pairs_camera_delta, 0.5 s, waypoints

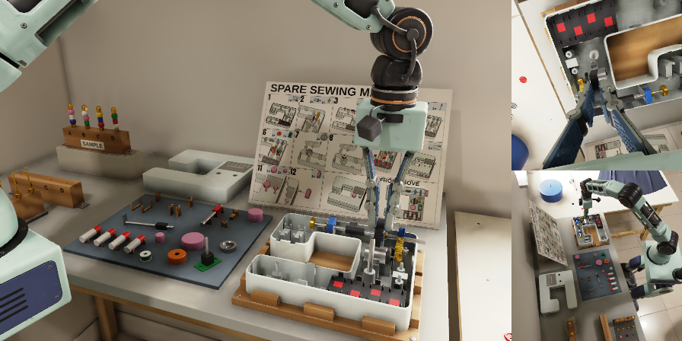R 202 72 682, 2 93 38, -93 -12 35, 11. Base. Camera 449, -2 -93 -37

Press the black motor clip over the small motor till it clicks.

position x=+0 y=+18 z=+8 rotation rx=-0.7 ry=+0.1 rz=-0.6 grip=-11
